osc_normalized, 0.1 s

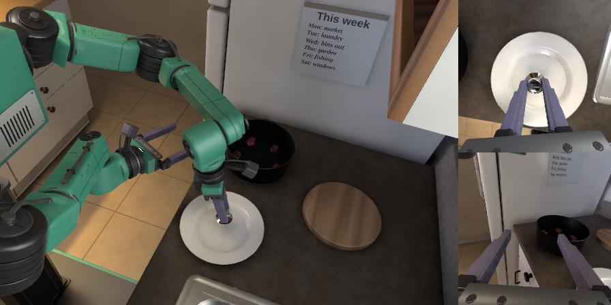R 363 276 133, 42 89 -16, 91 -42 0, 80. L 517 157 61, 24 6 -97, 26 -97 0, 24. Camera 629 -306 769, -17 66 -73, 94 33 8

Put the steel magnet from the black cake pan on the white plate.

[0.000, 0.000, 0.000, 0.000, 0.000, 0.000, -1.00, -0.001, -0.010, -0.056, 0.000, 0.000, 0.000, 1.00]
